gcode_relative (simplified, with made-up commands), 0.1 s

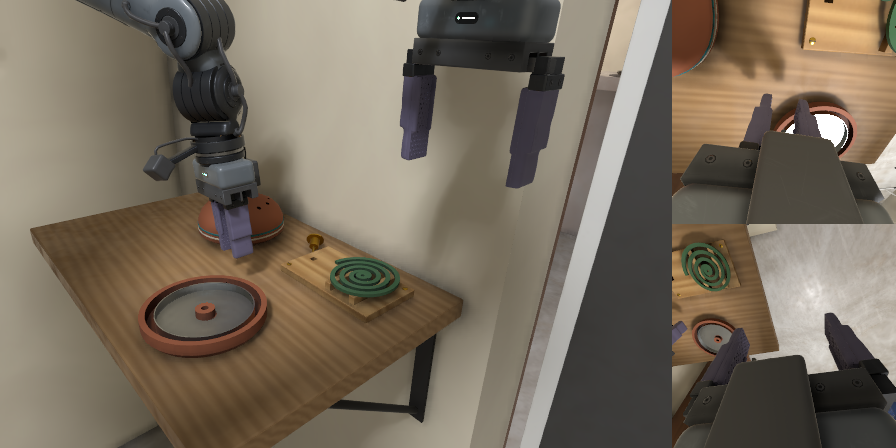R 582 -211 242, 0 0 -100, 0 -100 0, 94. L 536 102 56, 5 -11 -99, -11 -99 11, 30. Base. Camera 243 -406 335, 64 66 -39, 73 -68 3

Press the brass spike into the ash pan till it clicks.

T2 G91 G1 X13.6 Y2.7 Z0.1 A-2.2 B-0.3 C2.9 S29.8
